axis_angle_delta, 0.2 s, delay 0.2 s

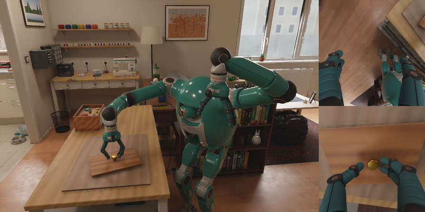R 632 -122 52, 0 1 -100, -92 40 0, 38, tips 0 -28 146, 12 27 147, -12 27 146. L 425 325 335, 0 0 -100, 0 -100 0, 126, tips 0 75 145, 12 -74 147, -12 -74 147. Base. Camera 1121 704 662, -67 -66 -34, -70 71 -1

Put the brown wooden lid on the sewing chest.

right position: 0.0 0.0 -0.5; gripper: 3.1; thumb: 0.0 0.5 0.0; index: 0.0 -0.5 0.0; middle: 0.0 -0.4 0.0
left position: 0.0 0.0 0.0
base: 0.0 0.0 0.0
